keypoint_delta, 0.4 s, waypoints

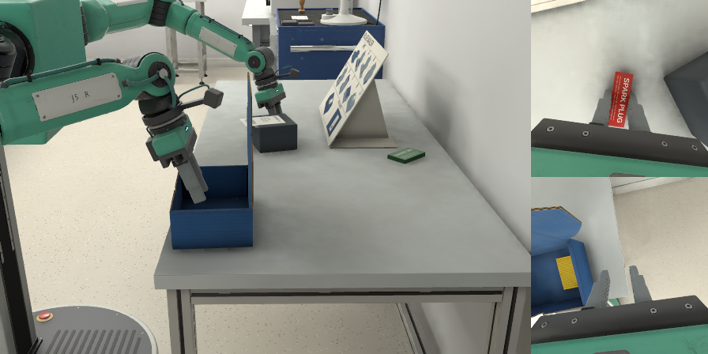R -116 405 959, 35 94 0, 0 0 -100, 30. L 38 554 1815, 27 95 -12, -41 0 -91, 23. Base. Camera 1349, 0 37 93, 100 1 0

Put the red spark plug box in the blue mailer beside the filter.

R500500500 L482441504504499509496499492 B500500500
